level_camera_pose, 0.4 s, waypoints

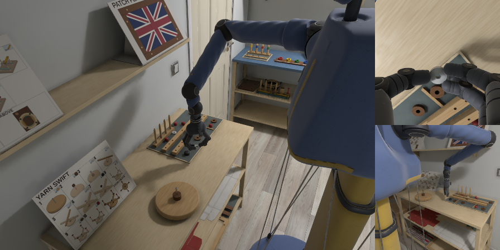R 10 1020 1223, 1 100 0, -97 1 -24, 18, tips 0 -22 158, 15 19 160, -15 18 160. Base. Camera 1112, -2 58 82, 100 4 0
R503755556501600500403501476018t500500500i500500500m500500500 B500500500

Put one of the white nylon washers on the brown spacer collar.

R490747522501600500405501470003t500502499i500498499m500497499
